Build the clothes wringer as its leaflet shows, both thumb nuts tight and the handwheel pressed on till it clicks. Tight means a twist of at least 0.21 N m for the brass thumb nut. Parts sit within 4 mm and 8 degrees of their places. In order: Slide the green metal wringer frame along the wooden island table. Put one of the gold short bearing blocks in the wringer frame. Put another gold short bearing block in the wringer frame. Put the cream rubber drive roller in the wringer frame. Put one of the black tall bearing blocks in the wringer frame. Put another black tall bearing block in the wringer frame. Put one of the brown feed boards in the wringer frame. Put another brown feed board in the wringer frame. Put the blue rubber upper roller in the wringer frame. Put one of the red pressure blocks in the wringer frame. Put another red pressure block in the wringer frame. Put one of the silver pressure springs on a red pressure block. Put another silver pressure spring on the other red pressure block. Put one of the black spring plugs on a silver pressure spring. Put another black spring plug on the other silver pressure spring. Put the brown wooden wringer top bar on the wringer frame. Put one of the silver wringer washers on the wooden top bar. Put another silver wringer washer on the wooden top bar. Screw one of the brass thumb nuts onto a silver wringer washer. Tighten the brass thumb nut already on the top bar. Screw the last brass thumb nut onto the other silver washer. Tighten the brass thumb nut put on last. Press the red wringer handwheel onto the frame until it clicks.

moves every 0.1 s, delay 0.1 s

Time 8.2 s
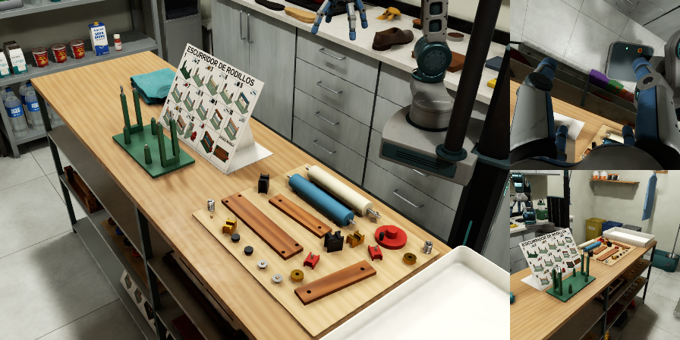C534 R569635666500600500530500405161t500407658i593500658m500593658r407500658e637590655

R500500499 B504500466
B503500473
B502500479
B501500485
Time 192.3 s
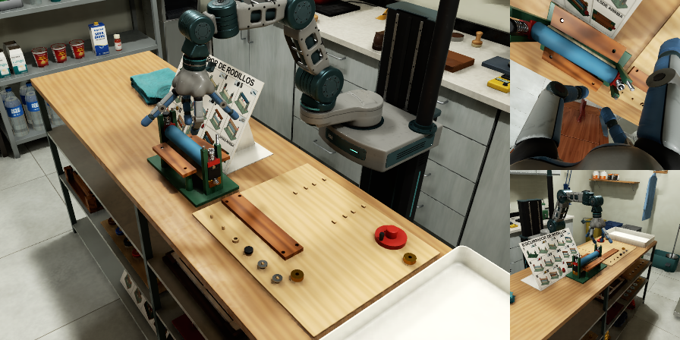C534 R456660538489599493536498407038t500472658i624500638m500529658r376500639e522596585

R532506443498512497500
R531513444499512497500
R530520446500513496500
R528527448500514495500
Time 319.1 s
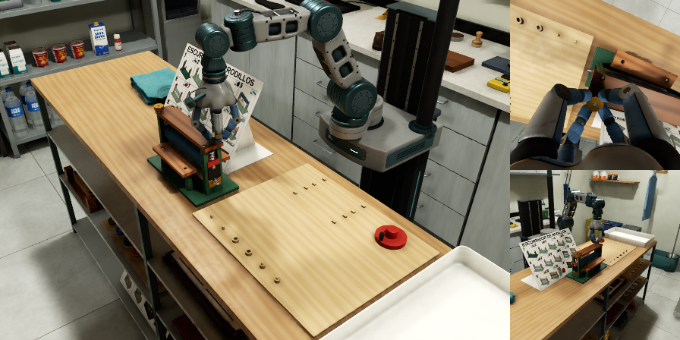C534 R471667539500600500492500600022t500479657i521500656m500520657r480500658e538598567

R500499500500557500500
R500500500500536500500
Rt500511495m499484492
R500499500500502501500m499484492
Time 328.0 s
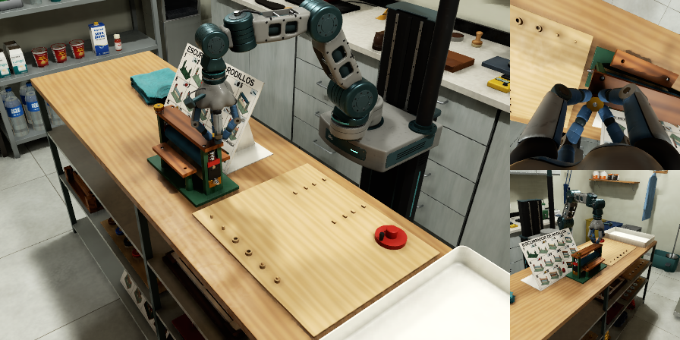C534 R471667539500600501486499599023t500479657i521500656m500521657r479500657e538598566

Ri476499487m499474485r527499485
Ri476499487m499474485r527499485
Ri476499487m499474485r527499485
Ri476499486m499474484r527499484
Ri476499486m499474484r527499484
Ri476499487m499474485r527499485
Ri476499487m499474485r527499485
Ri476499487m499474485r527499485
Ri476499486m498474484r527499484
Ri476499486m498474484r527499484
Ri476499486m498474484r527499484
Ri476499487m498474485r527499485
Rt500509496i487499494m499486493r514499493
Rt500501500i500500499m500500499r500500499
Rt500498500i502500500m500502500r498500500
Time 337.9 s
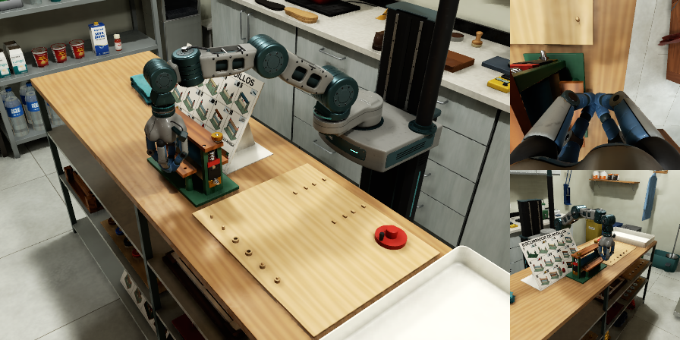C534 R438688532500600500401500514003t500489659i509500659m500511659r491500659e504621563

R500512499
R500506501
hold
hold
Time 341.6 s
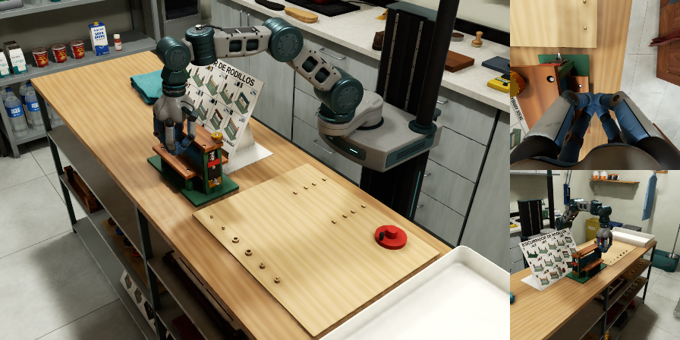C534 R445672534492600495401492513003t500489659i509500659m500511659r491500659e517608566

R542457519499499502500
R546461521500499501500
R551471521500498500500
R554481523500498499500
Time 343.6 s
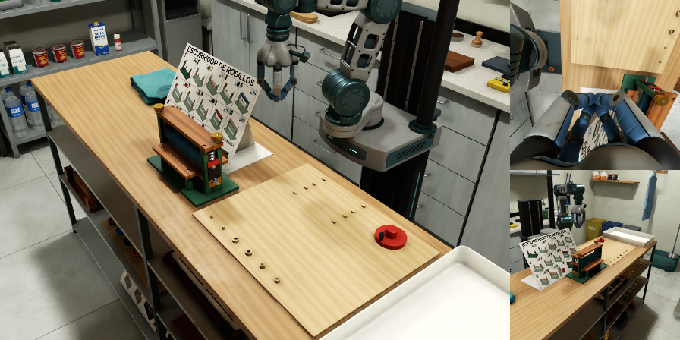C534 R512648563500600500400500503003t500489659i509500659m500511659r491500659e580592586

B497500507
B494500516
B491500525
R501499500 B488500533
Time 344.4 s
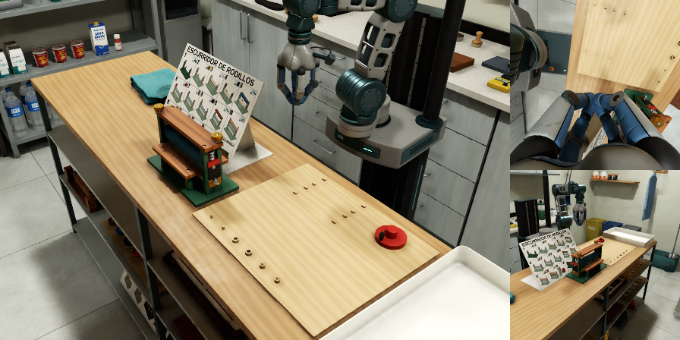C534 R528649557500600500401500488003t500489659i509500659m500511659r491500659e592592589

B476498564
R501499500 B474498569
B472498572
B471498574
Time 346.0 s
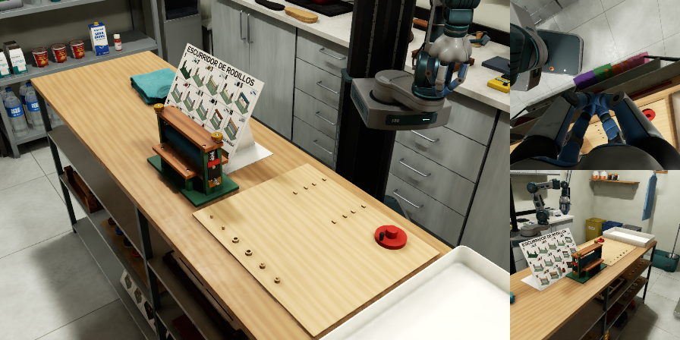C534 R631648571500600500448500415003t500489659i509500659m500511659r491500659e645592641

R499501500 B484499541
B487499535
R499501499 B490499528
B492499520
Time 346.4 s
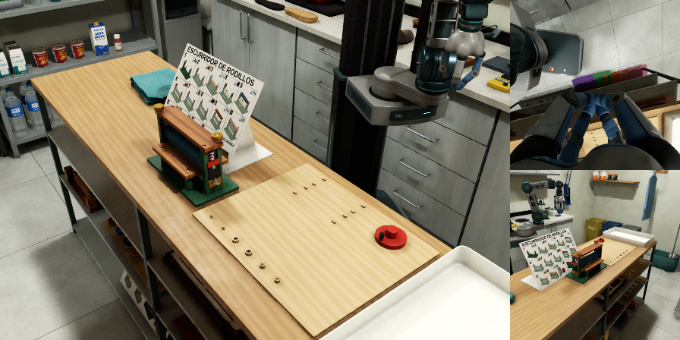C534 R643648581500600500459500409003t500489659i509500659m500511659r491500659e648592652

B495499512
R499500499 B500499505
B508499506
B518499515
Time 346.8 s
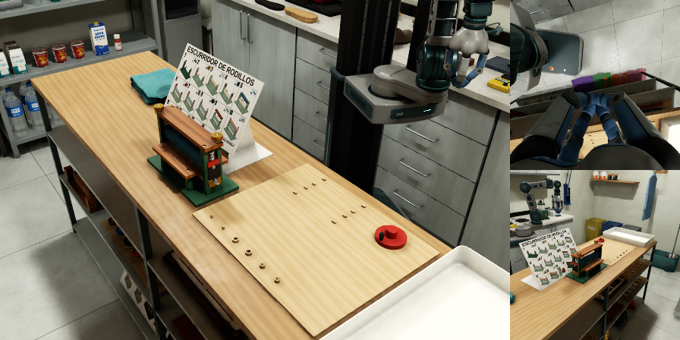C534 R646648585500600500463500407003t500489659i509500659m500511659r491500659e648592655

B528500527
B537501538
R502500500 B546502544
B553502548
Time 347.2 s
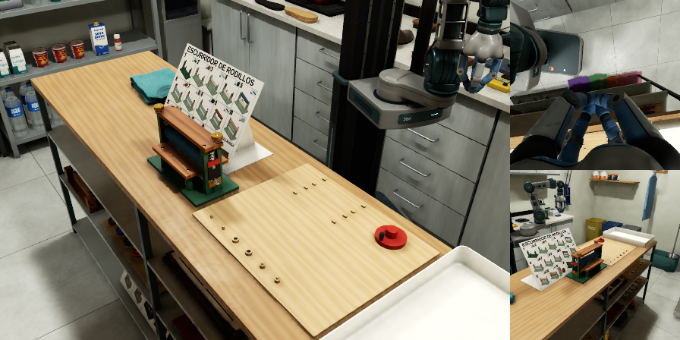C534 R655648575500600500468500405003t500489659i509500659m500511659r491500659e654592646

B559503552
B563504556
B565504557
B565504554
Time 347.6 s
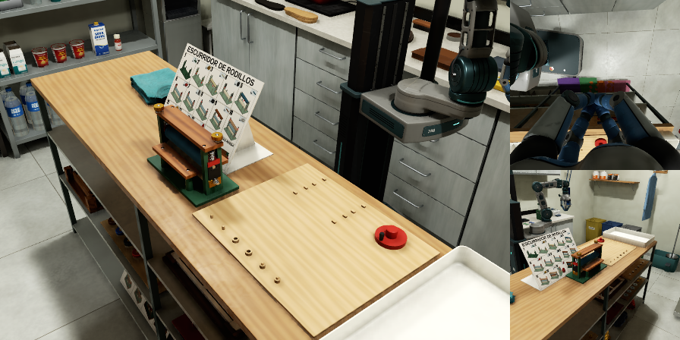C534 R680649558500600500483500401003t500489659i509500659m500511659r491500659e668592628

B563504553
B560504550
B555503544
B548503537
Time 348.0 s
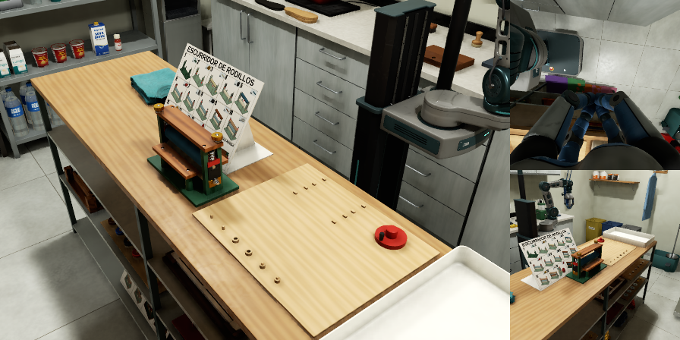C534 R710649543500600500500500400003t500489659i509500659m500511659r491500659e686592610

B540502531
R499499501 B531502523
B520501514
R498500500 B510501505
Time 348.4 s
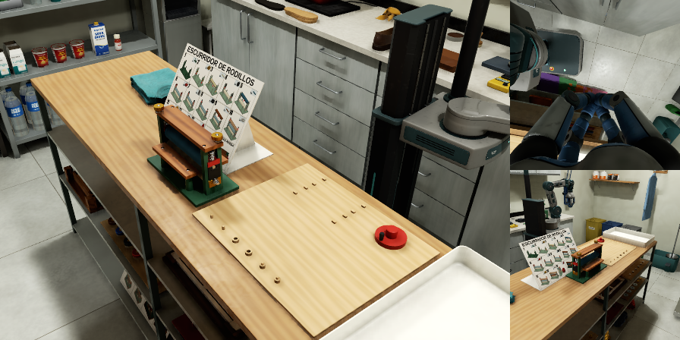C534 R730648536500600500510501400003t500489659i509500659m500511659r491500659e699592601

B503501498
B501501493
B503501487
B505501481
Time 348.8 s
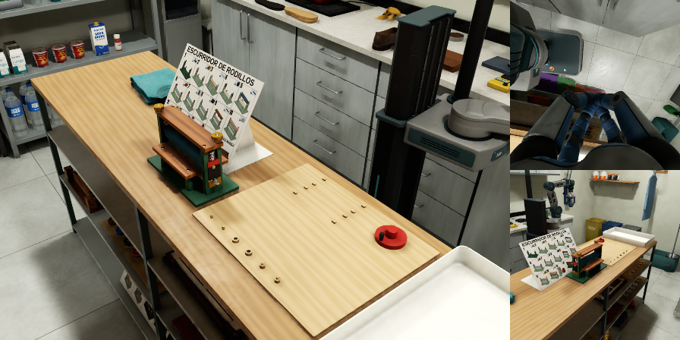C534 R732648535500600500510500400003t500489659i509500659m500511659r491500659e701592599

B507501474
R499500500500501500500 B509501468
B511501462
R500500499 B512501456
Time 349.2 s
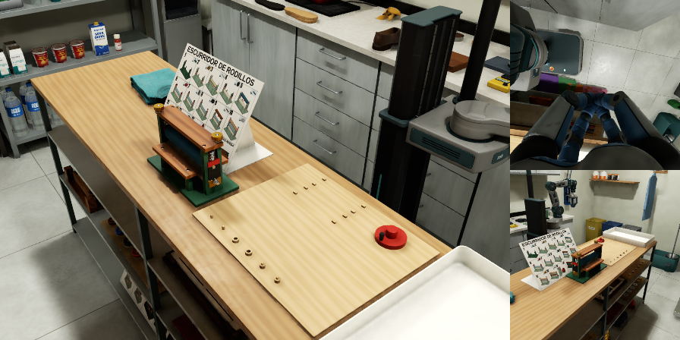C534 R728648527500600500502500400003t500489659i509500659m500511659r491500659e702592593

R500500499 B513500449
B515500444
B517500440
B518500434
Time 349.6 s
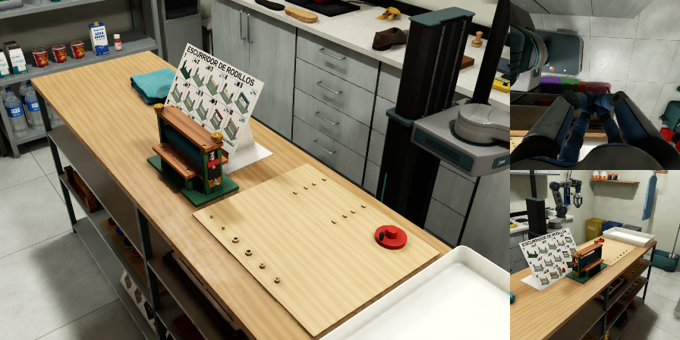C534 R719648514500600500488500401003t500489659i509500659m500511659r491500659e703592583

B519500428
B520499424
R499500499 B521499420
B522499418
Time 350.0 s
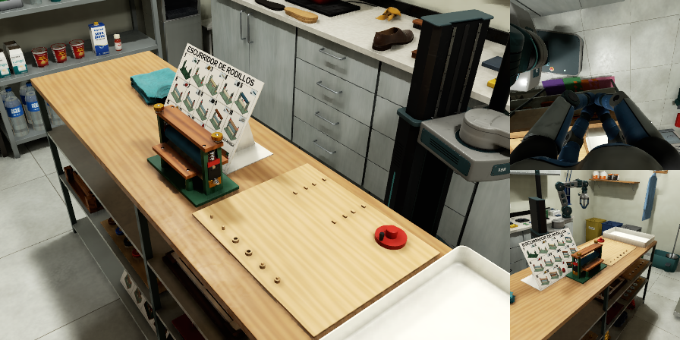C534 R704648497500600500468500405003t500489659i509500659m500511659r491500659e702592568

B523499416
B523498412
B524498410
B524498410
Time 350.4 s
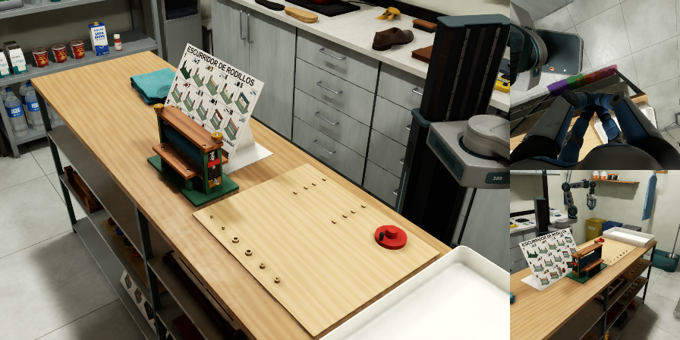C534 R682648482500600500447500415003t500489659i509500659m500511659r491500659e697592551

B524498410
B525498409
B525497411
B524497411
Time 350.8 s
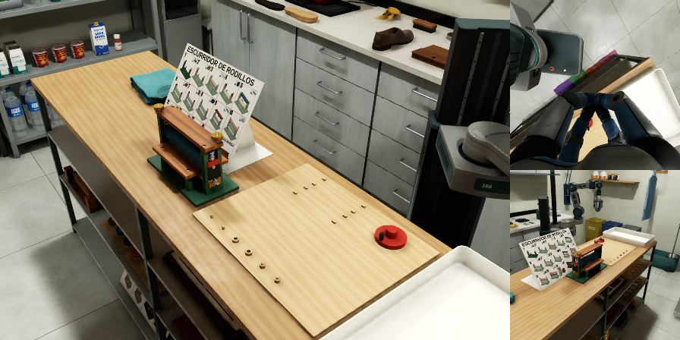C534 R654648472500600500427500432003t500489659i509500659m500511659r491500659e687592535

B524497414
B523497418
B523497421
B522498424
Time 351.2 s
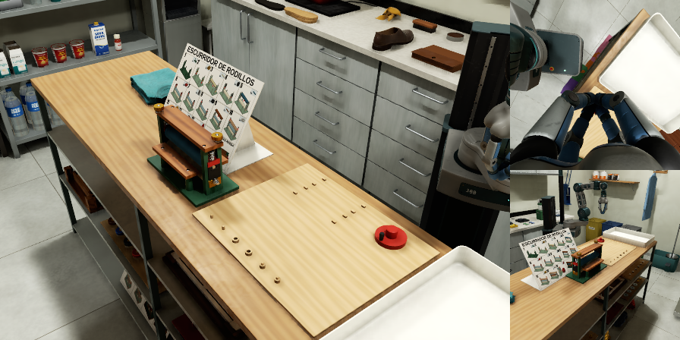C534 R625648469500600500412500453003t500489659i509500659m500511659r491500659e673592522

B521498428
B520498431
B519498435
B517498440
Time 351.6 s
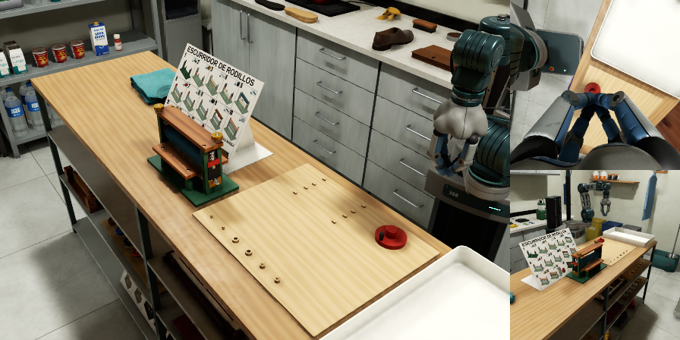C534 R600648473500600500403500474003t500489659i509500659m500511659r491500659e658592514

B516498445
B515498451
R501500500 B513498456
R501500500 B512498461
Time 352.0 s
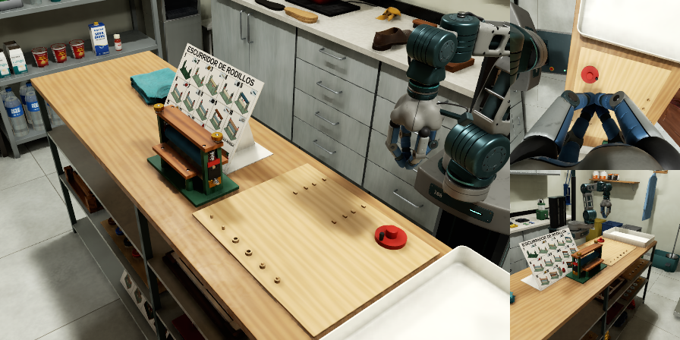C534 R581648481500600500400500492003t500489659i509500659m500511659r491500659e645592510

B510499466
B508499472
B507499477
R501499500 B505499482
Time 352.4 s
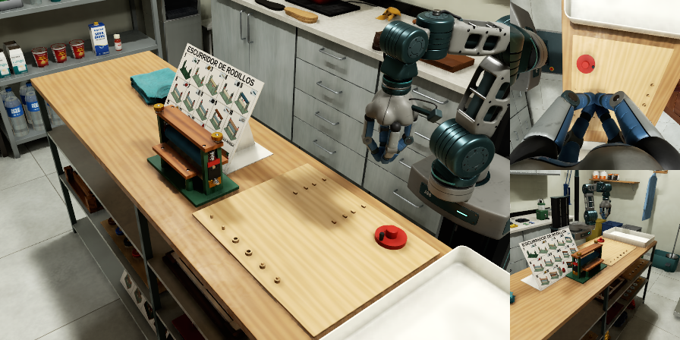C534 R570649486500600500400500503003t500489659i509500659m500511659r491500659e638592509

B503499488
hold
hold
R503507500498499501500e510499486 B500500500
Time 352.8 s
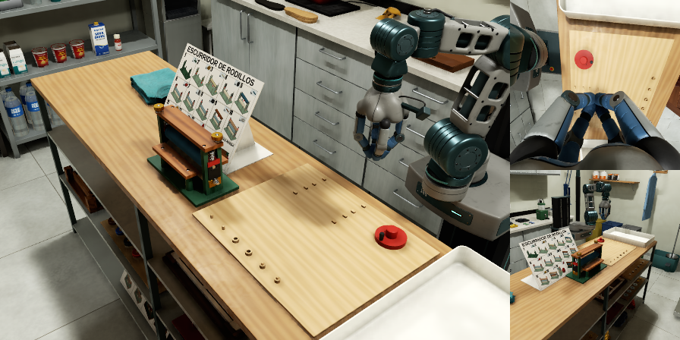C534 R567648489500600500400500507003t500489659i509500659m500511659r491500659e635592509

R506514500496497503500t500508495i489500493m500490493r511500493e517500482
R509517499495496504500t500494498i505500497m500504497r495500497e519503489
R509519500495490503500t500483499i520500499m500517499r480500499
R510527500495479502500t500481499i522500499m500520499r478500499
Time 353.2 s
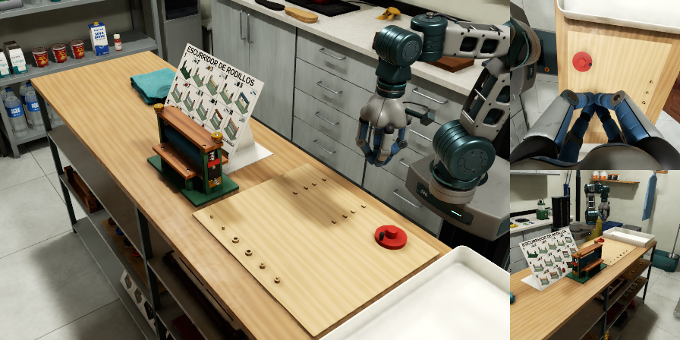C534 R569653488497600495400497503006t500488658i510500658m500512658r490500658e640592504

R511530498496468501500t500485500m500516501
R509527498498463499500
R507522499499462499500i503500500r497500500
R506519499499461500500m500501500
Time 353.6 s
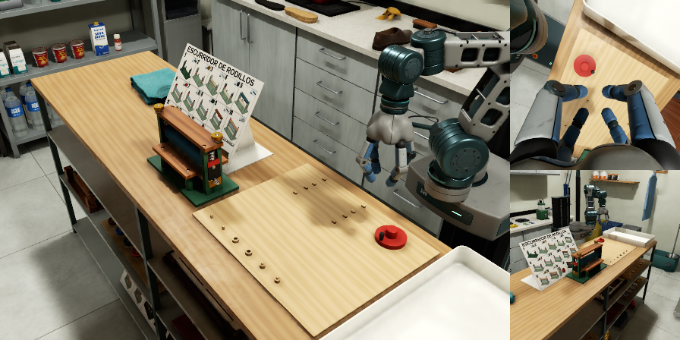C534 R573665488500599489407495463044t500469657i531500657m500531657r469500657e643594505

R506517499498461501500
R506516500497461502500
R505516500496462503500
R506516499495462504500
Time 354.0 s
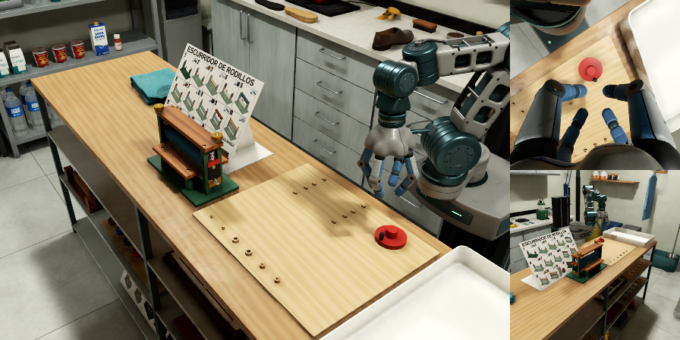C534 R576673487505599488443493418045t500468658i532500657m500532658r468500657e641595509

R506515499495462504500
R506515500495463505500e500501500
R505515500495463505500e502496480
R506515499495462505500e500492471
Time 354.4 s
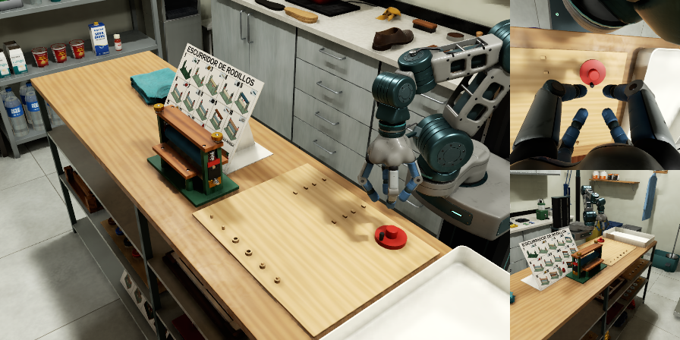C534 R578679487507598484496484401045t500468658i532500657m500532658r468500657e640596512

R507515499494462506500e498491475
R506515501494462507500e496492483
R506515501494462507500e494493488
R506516499494462507500e492495492
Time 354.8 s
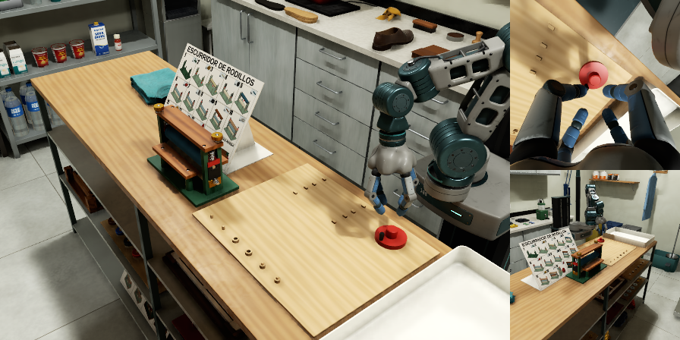C534 R581686487510597479550477416045t500468658i532500657m500532658r468500657e638592502

R505515500495464507500e492496494
R504514501495468507500e491496496
R504513500496475506500
R502510500497483504500
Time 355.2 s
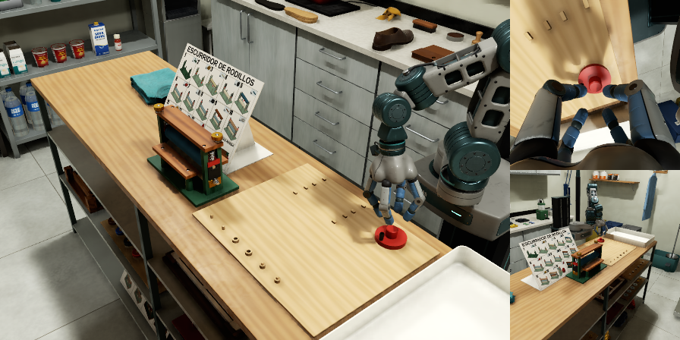C534 R583693487512596476587478455045t500468658i532500657m500532658r468500657e634590499

R500507500498491502500
R500504500499496501500
hold
hold
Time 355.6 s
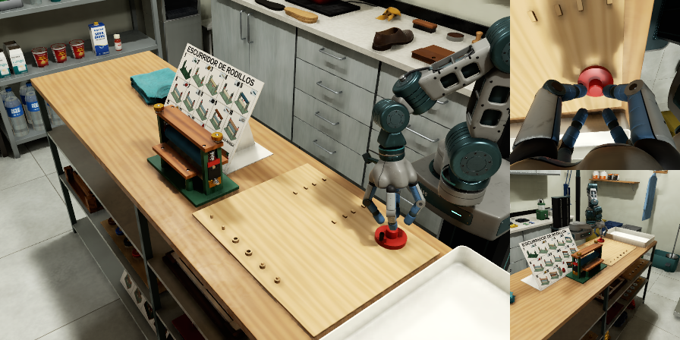C534 R584696486513596475594480472045t500468658i532500657m500532658r468500657e632590500

hold
hold
R500507501501500500500
R501515502
R501517502
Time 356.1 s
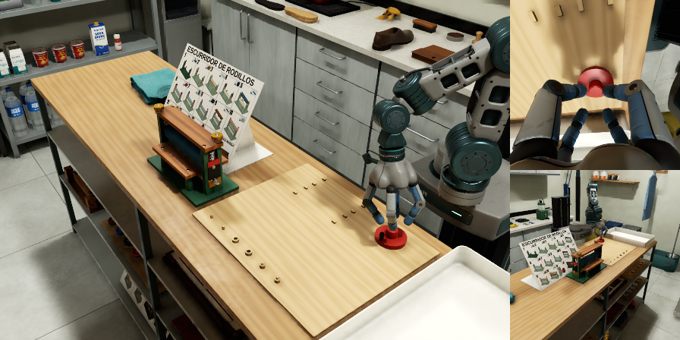C534 R584697487512596476594481471045t500468658i532500657m500532658r468500657e631590500

R500515501
R500512500e492503499
R500509500e495504500
R501505500e499502500
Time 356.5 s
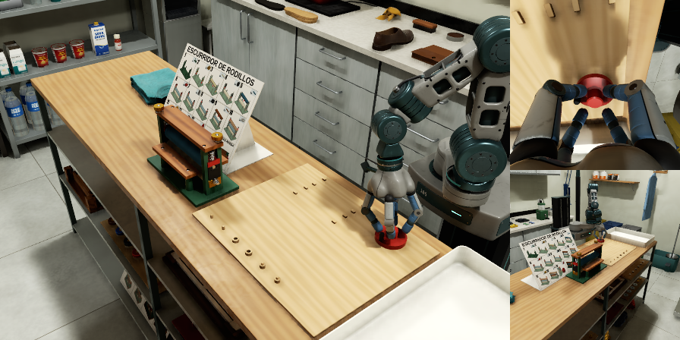C534 R584704487513596476594480472045t500468658i532500657m500532658r468500657e625590500

Re500501500
hold
Ri501500501
Rt500504501i497500501m500495500r504500501
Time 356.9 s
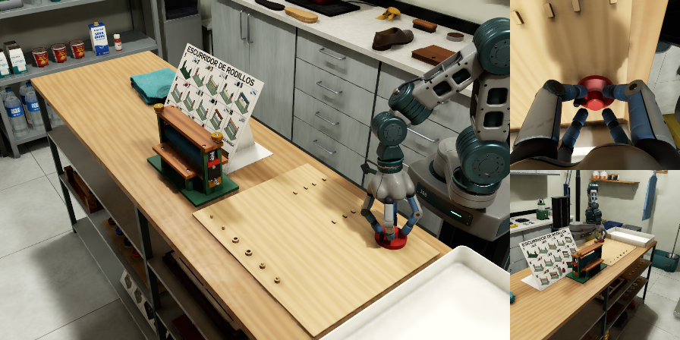C534 R584705487512596476594481472044t500469657i531500657m500532658r468500657e626591500

hold
Rt500505500i496500500m500495500r505500500
Rt500506500i495500500m500495500r506500500
Rt500506500i495500500m500495500r506500500
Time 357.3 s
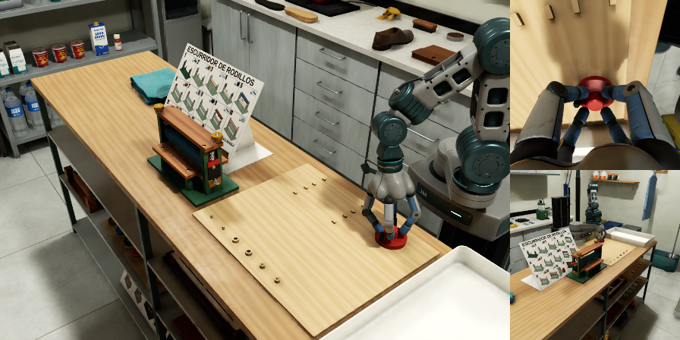C534 R583705487512596476594481471036t500473658i528500657m500527658r472500658e626591500

Rt500505500i496500500m500495500r506500500
Rt500505500i496500500m500500499r501500499
Rt500500499i495500500m500500499
Rt500499499i498500500
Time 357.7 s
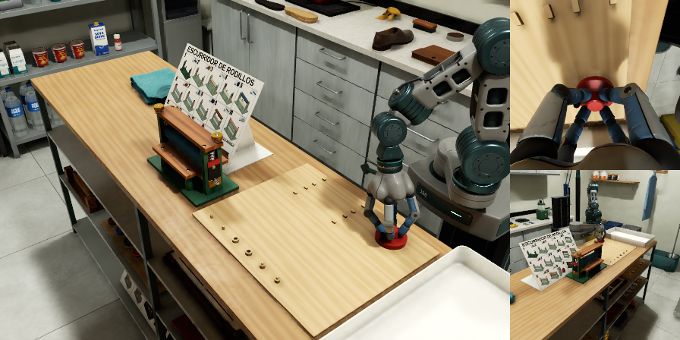C534 R583705487512596476594481471028t500479658i523500657m500526658r476500658e625591500

Rt500510495i488500494m500483493r517500493
Rt500519491i476500486m500471485r530500485
Rt500522489i470500482m500468482r534500481
Rt500517492i476500486m500473486r528500485
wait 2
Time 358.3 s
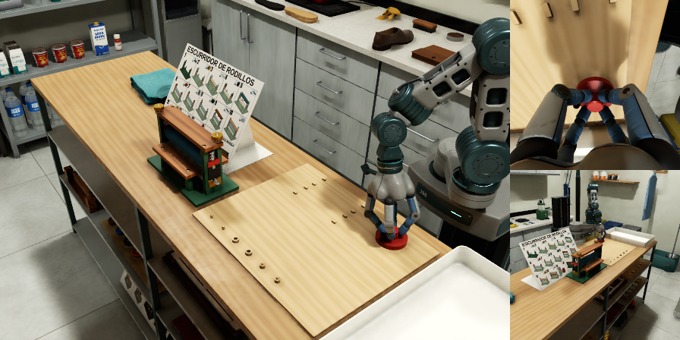C534 R584705487512596476594481471024t500481656i520500656m500524657r477500657e625591500

R499486500
R495473502502500500500
R478470507509501503500t500518491i475500485m500471484r530500483
R459475510517503505500t500520489i472500482m500468481r533500480
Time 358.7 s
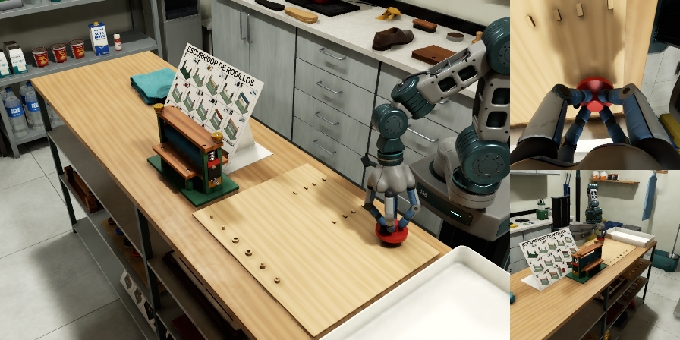C534 R582698488511597479594483471024t500481657i520500656m500523657r477500657e629590499

R445485512522503507500t500522488i469500480m500465479r536500478
R438495514524503509500t500523487i468500479m500464477r537500476e466508485
R436499515526501511500e459512478
R437501515527500512500e456516474
